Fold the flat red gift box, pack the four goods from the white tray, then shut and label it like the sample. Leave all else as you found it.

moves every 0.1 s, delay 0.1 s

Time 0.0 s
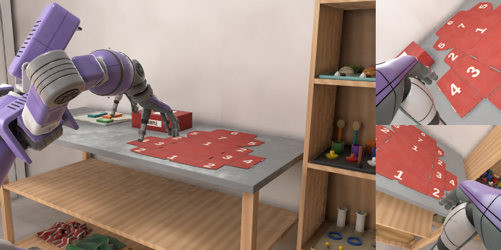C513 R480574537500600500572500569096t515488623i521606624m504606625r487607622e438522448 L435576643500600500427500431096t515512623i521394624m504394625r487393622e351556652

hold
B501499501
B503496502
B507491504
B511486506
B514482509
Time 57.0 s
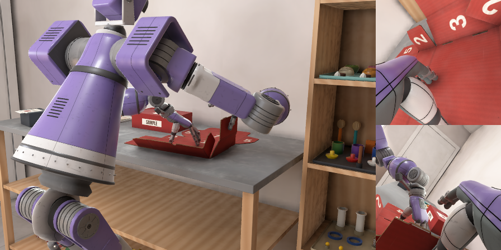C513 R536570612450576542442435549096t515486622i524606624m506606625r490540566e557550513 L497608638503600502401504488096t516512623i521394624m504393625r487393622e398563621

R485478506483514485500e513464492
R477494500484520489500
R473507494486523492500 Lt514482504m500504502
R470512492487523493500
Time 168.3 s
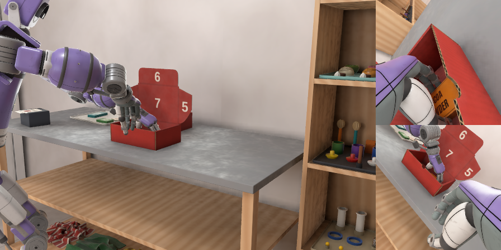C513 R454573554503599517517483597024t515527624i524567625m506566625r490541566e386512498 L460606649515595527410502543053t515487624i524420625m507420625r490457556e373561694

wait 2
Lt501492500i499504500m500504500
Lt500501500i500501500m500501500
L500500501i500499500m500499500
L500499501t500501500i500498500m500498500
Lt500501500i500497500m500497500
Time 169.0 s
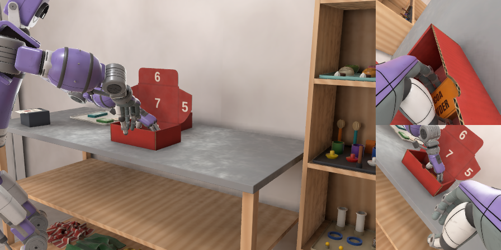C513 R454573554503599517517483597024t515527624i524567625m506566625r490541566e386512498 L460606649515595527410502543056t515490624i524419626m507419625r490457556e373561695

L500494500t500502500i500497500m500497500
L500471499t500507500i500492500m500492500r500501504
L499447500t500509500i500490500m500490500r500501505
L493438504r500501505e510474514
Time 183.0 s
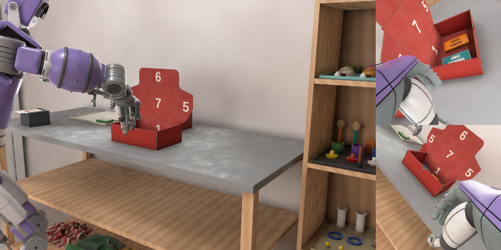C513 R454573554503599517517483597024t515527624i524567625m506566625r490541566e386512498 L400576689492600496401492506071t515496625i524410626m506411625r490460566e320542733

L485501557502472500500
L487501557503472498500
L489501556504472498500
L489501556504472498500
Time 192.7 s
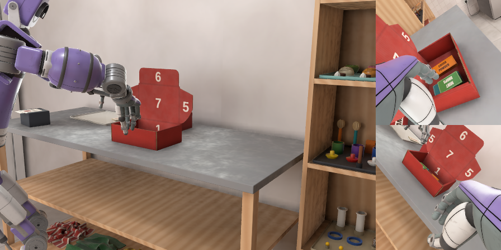C513 R454573554503599517517483597024t515527624i524567625m506566625r490541566e386512498 L411575675502600500407502535096t515512623i524394624m506393625r490460566e335549728

L467501552499482503500
L479501558501481500500
L490501562501481499500
L499501563501481498500
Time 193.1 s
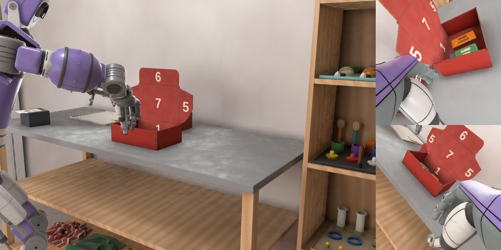C513 R454573554503599517517483597024t515527624i524567625m506566625r490541566e386512498 L398575698500600499400500509096t515512623i524394624m506393625r490460566e309533735

L504501565501481499500
L506502564501481500500
L507502564501481500500
L507501562501482500500
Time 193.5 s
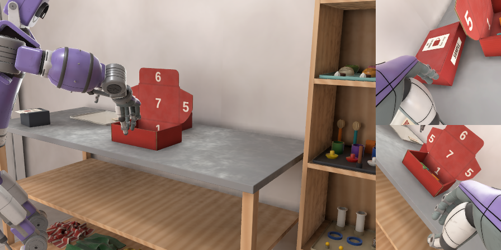C513 R454573554503599517517483597024t515527624i524567625m506566625r490541566e386512498 L399576727501600500402501479096t515512623i524394624m506393625r490460566e300522735

L507501563501481500500
L507504562501481500500
L507516557501483500500e513518500
L506531551500485500500e516522499
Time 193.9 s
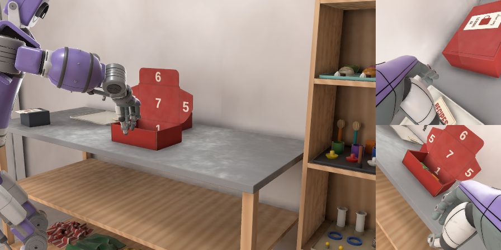C513 R454573554503599517517483597024t515527624i524567625m506566625r490541566e386512498 L401578755501600500412501453096t515512623i524394624m506393625r490460566e303525735

L505545538501490500500e515525497
L504554526501493500500
L502538512
L501515502
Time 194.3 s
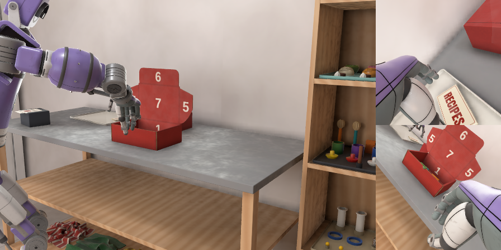C513 R454573554503599517517483597024t515527624i524567625m506566625r490541566e386512498 L402597770501600500420501440096t515512623i524394624m506393625r490460566e310536735

hold
hold
hold
L500501500
L500501500
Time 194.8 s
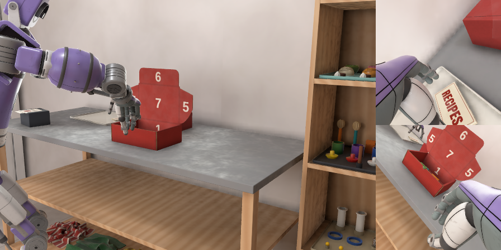C513 R454573554503599517517483597024t515527624i524567625m506566625r490541566e386512498 L402598770501600501420501441096t515512623i524394624m506393625r490460566e311538734

L500501500
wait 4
L500502500
L502510499
L503519499
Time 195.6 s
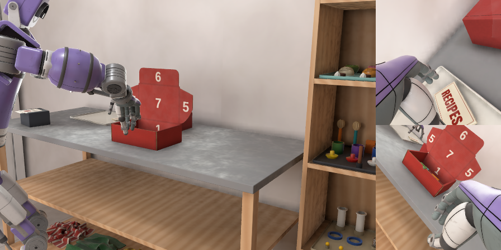C513 R454573554503599517517483597024t515527624i524567625m506566625r490541566e386512498 L402599770501600501419501441096t515512623i524394624m506393625r490460566e311538734

L503521499
L501517500
L500509500
hold
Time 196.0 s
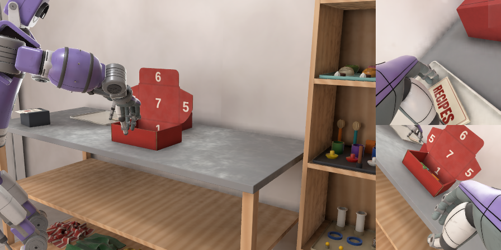C513 R454573554503599517517483597024t515527624i524567625m506566625r490541566e386512498 L403607770501600501419501441096t515512623i524394624m506393625r490460566e313542733

hold
hold
Lt500493501i500505501m500502500
Lt500490501i500510501m500506500
Lt500491501i500509501
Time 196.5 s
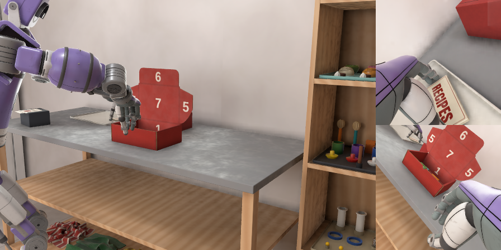C513 R454573554503599517517483597024t515527624i524567625m506566625r490541566e386512498 L403607770501600501419502441096t515509623i523397625m506393625r490460566e313543733

Lt500492501i500507501m500506501
Lt500497501i500501501m500506501
Lm500506501
Li500501500
Lt500498500i500499500m500505500
Lm500505500
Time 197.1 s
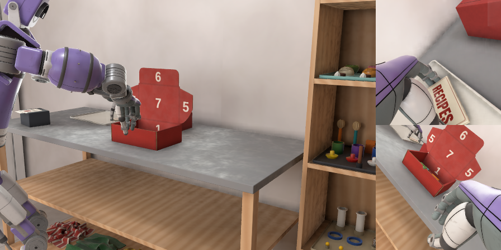C513 R454573554503599517517483597024t515527624i524567625m506566625r490541566e386512498 L403607770502600501419502441090t515505624i524402625m506399625r490460566e313542733

Lt500499500m500505500
Lm500506500
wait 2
Lt500492501i500502500m500502500
Lt500486502i500505501m500505501r500500498
Lt501481502i500507501m500508501r500500497
hold
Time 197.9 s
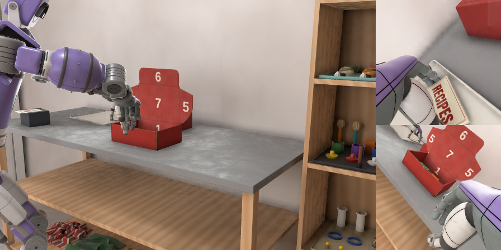C513 R454573554503599517517483597024t515527624i524567625m506566625r490541566e386512498 L403607770501600501419502441087t515504624i524402626m506402625r490460565e313542733

Li499507501m500510500r500500497
Lr500500497
hold
Lm500509500r500499497
hold
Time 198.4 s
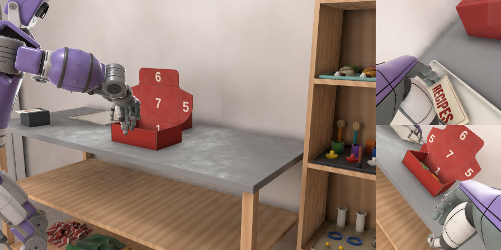C513 R454573554503599517517483597024t515527624i524567625m506566625r490541566e386512498 L403607770501600501419501441085t515503624i523403626m506402625r490460560e313542733

L500496500
L500488499t500484501r500499497
L500467494501501499500
L499447486500503500500
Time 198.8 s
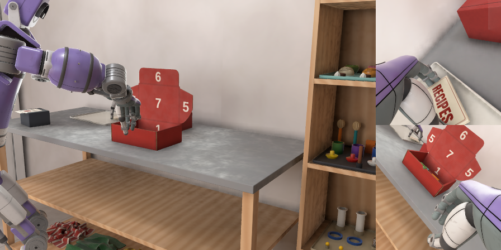C513 R454573554503599517517483597024t515527624i524567625m506566625r490541566e386512498 L403603769501600501419501441085t515503624i523402626m506402625r490458557e312541733

L497441476500506500500
L496445465500509500500
L494464452500514500500
L493481440499518500500
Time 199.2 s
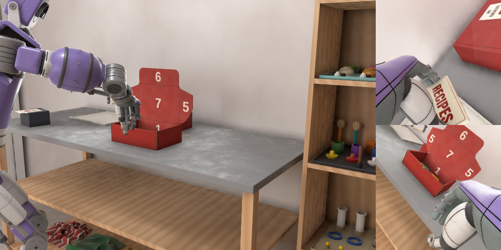C513 R454573554503599517517483597024t515527624i524567625m506566625r490541566e386512498 L402579757502600502413503450085t515503624i523402626m506402625r490458556e306530735

L492493435499520501500
L491497433499521501500
L492499434499520500500
L492500433499520500500
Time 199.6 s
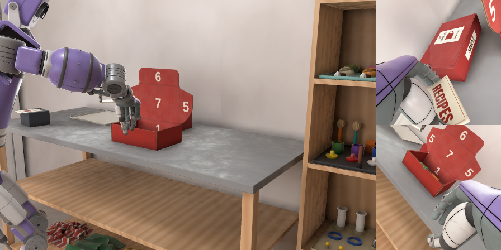C513 R454573554503599517517483597024t515527624i524567625m506566625r490541566e386512498 L399576729502600501403502478085t515503624i523402626m506402625r490458556e301522735

L493500432498520501500
L496500432498520502500e519524500
L504500434498520503500e534537498
L513500437498520504500e550547493
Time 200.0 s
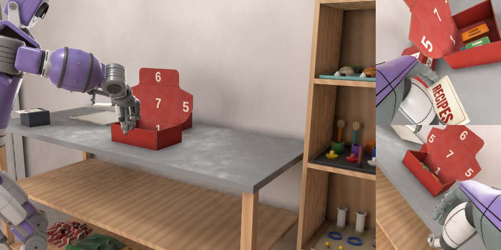C513 R454573554503599517517483597024t515527624i524567625m506566625r490541566e386512498 L397576699500600500400500507085t515503624i523402626m506402625r490458556e304528735

L526500441499520501500e561547486
L538499447500520497500
L548500457500515497500
L554501463500510498500
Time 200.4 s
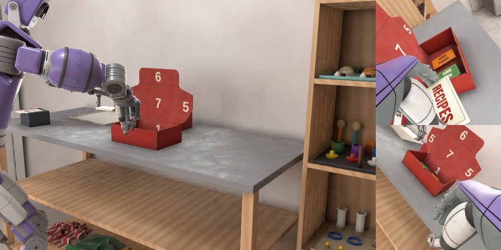C513 R454573554503599517517483597024t515527624i524567625m506566625r490541566e386512498 L411576675500600499407500536085t515503624i523402626m506402625r490458556e329547731

L557501467500505498500
L559501469
L560502470
L559503471
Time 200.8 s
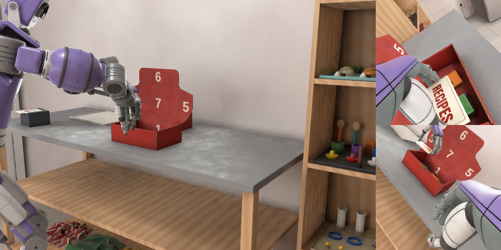C513 R454573554503599516517483597024t515527624i524567625m506566625r490541566e386512498 L437576660501600500410501543085t515503624i523402626m506402625r490458556e357554717

L555512474
L548525477
L532544485
L513558495e496519486
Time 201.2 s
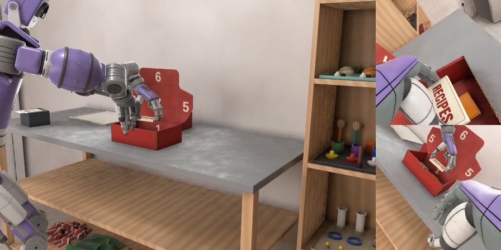C513 R454573554503599517517483597024t515527624i524567625m506566625r490541566e386512498 L460584649501600500410501543085t515503624i523402626m506402625r490458556e375553700

L503549501
L500529503
L499516502
L500510502
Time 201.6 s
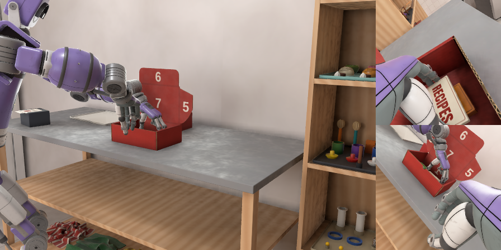C513 R454573554503599517517483597024t515527624i524567625m506566625r490541566e386512498 L461602649501600500410501543085t515503624i523402626m506402625r490458556e374559695

L500506502
hold
Lt499485501i501507501r500499500
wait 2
Rt500497501i500504502m500502501r500499501
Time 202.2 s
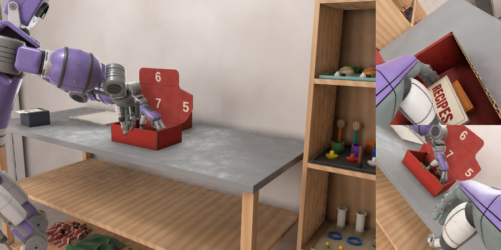C513 R454573554503599517517483597024t515527624i524567625m506566625r490541566e386512498 L461603649502600499409502542085t515503624i524403626m506402625r490457556e373560695

Rt500487502i500515503m500510502r500498510
Rt500473501i499529501m499524502r499507535
Rt500466498i498531498m498533500r498533552
Rt500472497i497524497r498560544
Ri498512497m498518498r499555522
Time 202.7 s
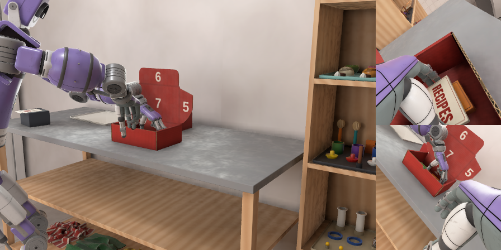C513 R454573554503599517517483597072t515504626i523593627m506588628r489545600e386512498 L461603649502600499409502542085t515503624i524403626m507402625r490457556e373560695

Rr500537503
Rr500516498
Rr500508499 Lt500487501i499506501m499508500
L500501501t500495501i500502501m500503501
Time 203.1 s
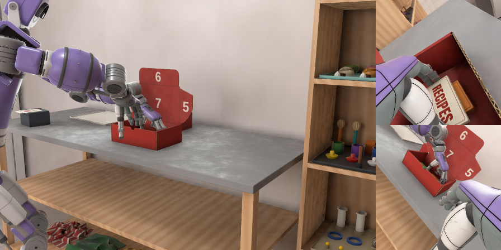C513 R454573554503599517517483597096t515488623i521605624m504605626r488603622e386512498 L461603649502600499409502542085t515503624i524403626m507402625r490457556e373560695

Lt500501500i500499500m500499500
L500500501t500501500
Lt500501500i500498500m500498500
L500499500t500502500i500498500m500498500
L500497500t500505500i500496500m500495500
L500477500t500507499i500495499m500494500r500502504
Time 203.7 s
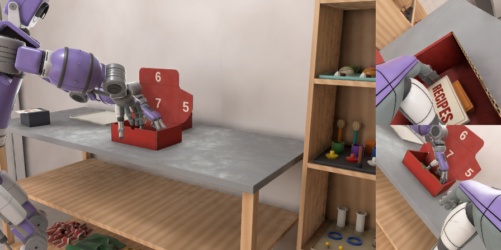C513 R454573554503599517517483597096t515488623i521605624m504606626r488607622e386512498 L461603649502600499409502542091t515505624i524400626m506400625r490457556e373560695

L500453500r500501505
L496441498499499500500r500501505
L491445497497497501500r500501506
L490460497490491503500
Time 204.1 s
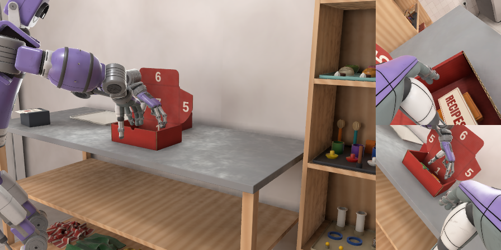C513 R454573554503599517517483597096t515488623i521605624m504606626r488607622e386512498 L461586649502600499409502542096t515512623i524395624m506394625r490458561e376555698

L492479499483485505500r500501504e495501507
L492489500480481506500
L492490500480480506500
L490492499480481506500
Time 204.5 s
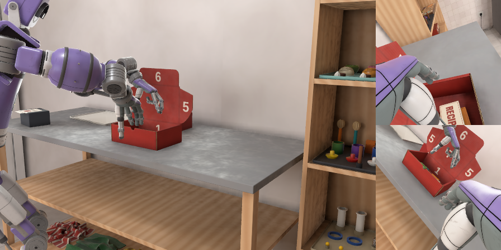C513 R454573554503599517517483597096t515488623i521605624m504606626r488607622e386512498 L457574647499597477402504521096t515512623i524395624m506394625r490460566e374554701

L488493498479481506500
L487494498479481506500
L488494498480481506500
L487494497480481506500
